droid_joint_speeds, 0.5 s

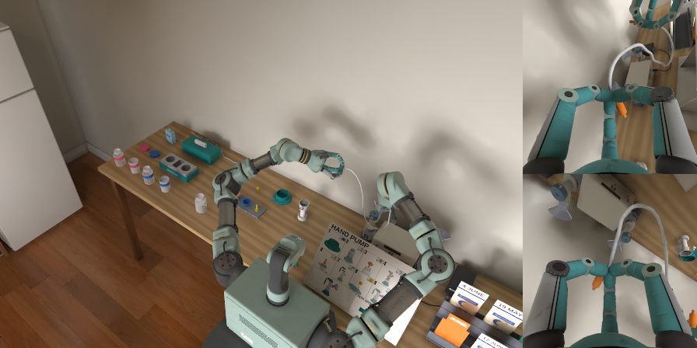R joints 119 22 -86 82 -127 109 111, 611 -85 391, 53 5 -85, -9 100 1, 0, tips 0 -13 131, 5 3 135, -5 2 135. L joints 98 48 -66 91 -90 61 -119, 620 137 432, 54 -76 -36, -83 -56 -7, 0, tips 0 13 132, 6 -2 134, -4 -3 134. Torso joints 363. Base. Camera -513 -359 1468, 58 47 -67, 63 -77 1

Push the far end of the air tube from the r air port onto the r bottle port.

[0.00, 0.00, 0.00, 0.00, 0.00, 0.00, 0.00, 0.96, 0.000, 0.000, 0.000, 0.000, 0.000, 0.000, 0.000, 0.000, 0.000, 0.00, 0.00, 0.00, 0.00, 0.00, 0.00, 0.00, 0.96, 0.000, 0.000, 0.000, 0.000, 0.000, 0.000, 0.000, 0.000, 0.000, 0.000, 0.014, -0.034, 0.009]
